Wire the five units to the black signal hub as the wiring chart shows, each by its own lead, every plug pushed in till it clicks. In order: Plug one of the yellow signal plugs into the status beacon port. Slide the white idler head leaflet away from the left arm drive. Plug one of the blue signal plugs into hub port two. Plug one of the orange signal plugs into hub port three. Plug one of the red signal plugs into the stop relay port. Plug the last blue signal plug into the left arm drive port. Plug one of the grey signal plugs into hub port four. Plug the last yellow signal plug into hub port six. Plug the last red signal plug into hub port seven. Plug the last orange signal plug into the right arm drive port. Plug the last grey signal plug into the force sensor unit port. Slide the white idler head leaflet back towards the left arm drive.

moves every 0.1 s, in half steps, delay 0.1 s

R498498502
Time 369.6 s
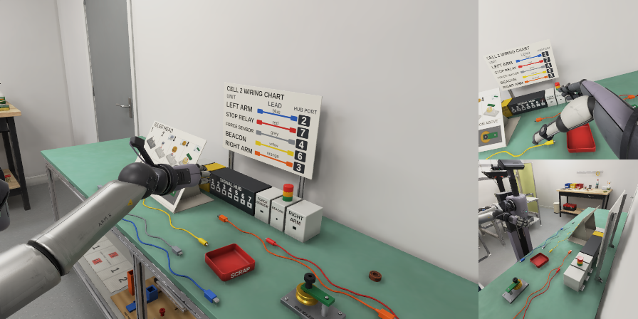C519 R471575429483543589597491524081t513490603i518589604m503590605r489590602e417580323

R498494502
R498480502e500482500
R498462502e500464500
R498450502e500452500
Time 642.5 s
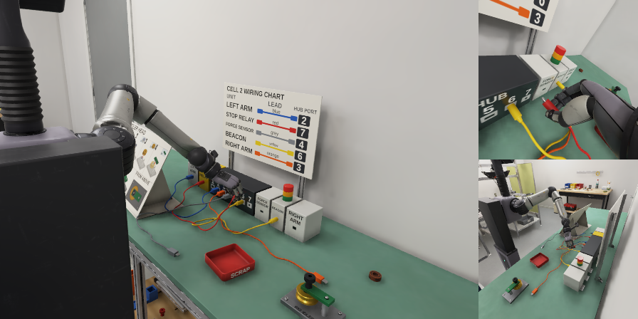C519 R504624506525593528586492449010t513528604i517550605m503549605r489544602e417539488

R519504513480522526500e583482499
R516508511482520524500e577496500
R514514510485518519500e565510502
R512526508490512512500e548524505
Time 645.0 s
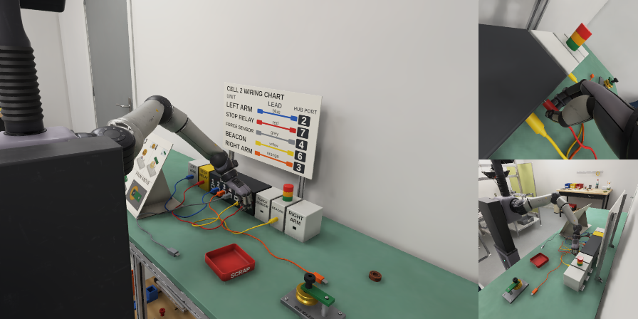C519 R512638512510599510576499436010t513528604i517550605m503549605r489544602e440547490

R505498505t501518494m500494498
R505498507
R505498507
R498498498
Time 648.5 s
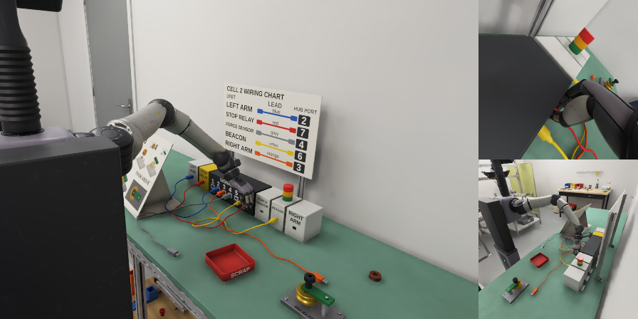C519 R515637515511599510576499435009t509528604i513549605m502548606r489544602e443550490

hold
hold
R503502504500500500500
R503502504502498500500
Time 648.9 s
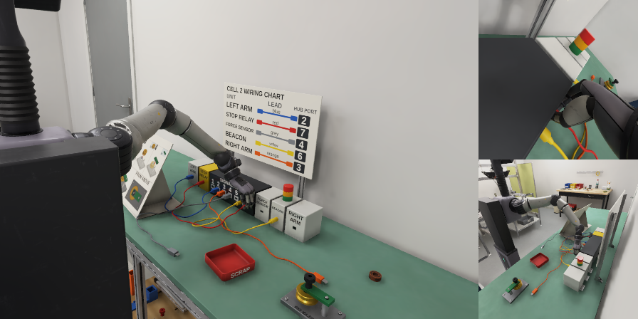C519 R515637515511599510575499434009t508527604i513549605m502548606r489544602e443551490

hold
hold
hold
hold
R500500502
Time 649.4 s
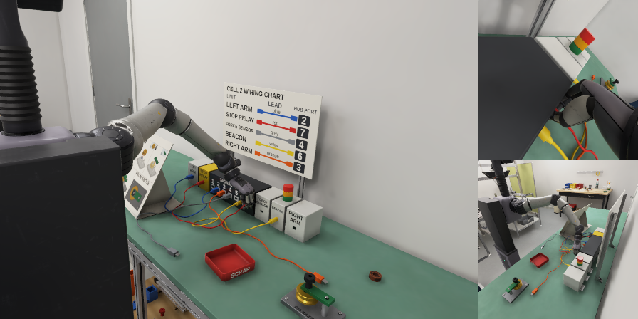C519 R515637515510599510576499435009t508527604i513549605m502548606r489544602e443550490

R498500498
R493500495
R491498494
hold
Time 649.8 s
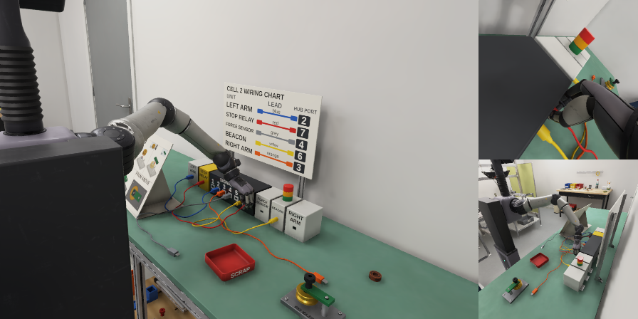C519 R514637514511599511576499435009t510527605i513549605m502548606r489543602e441549490

Rt504531486
hold
hold
R498496498500500500500
hold
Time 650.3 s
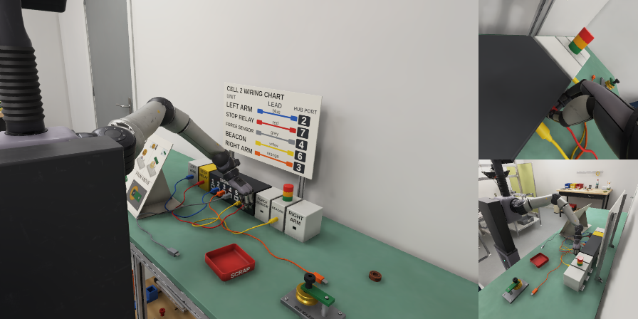C519 R514637515511599511576499435008t511528605i514549605m502548606r489543602e441548490

hold
R497498496
R498498498t502530485m501489495
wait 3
Rt501522492i503485495m502492497r500499500
Rt500507498i501496499m501498499
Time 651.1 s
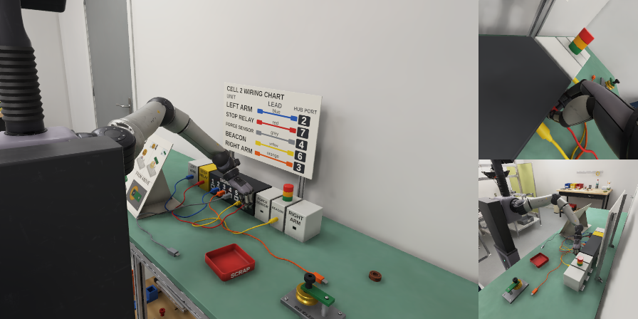C519 R514637515511599511576499435009t510528604i514550605m502548606r489543602e441549490

Rt500499500i499501500m500501500r500501500
Rt500498500i499502500m499502500r500502500
Rt500497499i499503499m499503499r500504500
Rt500496499i499504499m499505499r500506500
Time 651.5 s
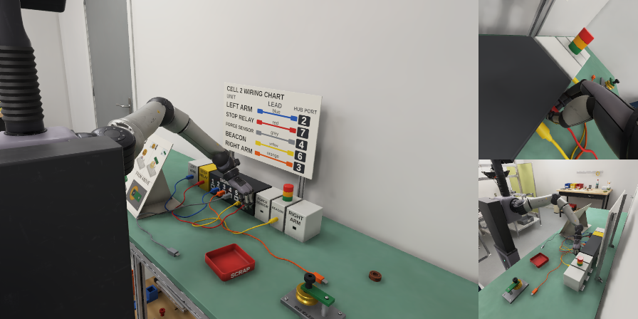C519 R514637515511599511576499435014t510525605i513552605m502551606r489545602e441548490

Rt501496500i501506500m501506500r500510500
Rt502498500i502504500m501504500
R500496498t502497501i503504501m502505500r500509500
R497488494i503502500r500506500
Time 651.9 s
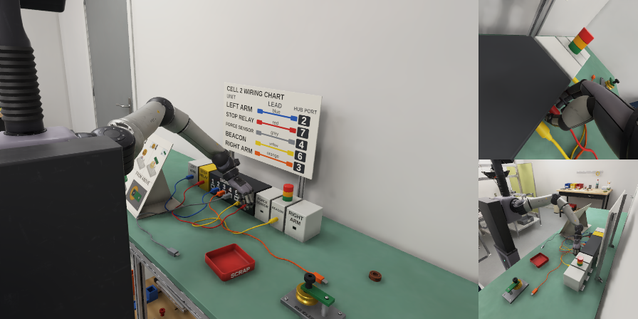C519 R514637515511599511576499435023t512522604i515558605m502557606r489555602e441548490

R495476493t501498500m501502500
R494460491i502500500
R496446489500502498500
R498438476501506496500
